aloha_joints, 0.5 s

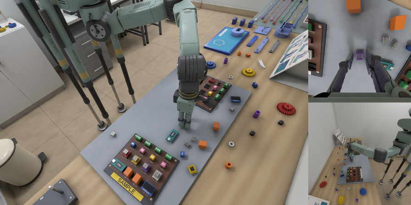R joints -35 102 97 94 78 82 -72, 758 -106 35, 0 0 -100, 26 -97 0, 34. Torso joints 613. Base. Camera 931 -441 570, -47 47 -75, 78 61 -10
[-0.616, 1.785, 1.698, 1.636, 1.362, 1.432, -1.249, 0.28, 0.613, 0.000, 0.000, 0.000]

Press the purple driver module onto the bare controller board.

[-0.615, 1.781, 1.702, 1.636, 1.366, 1.428, -1.250, 0.09, 0.613, 0.000, 0.000, 0.000]
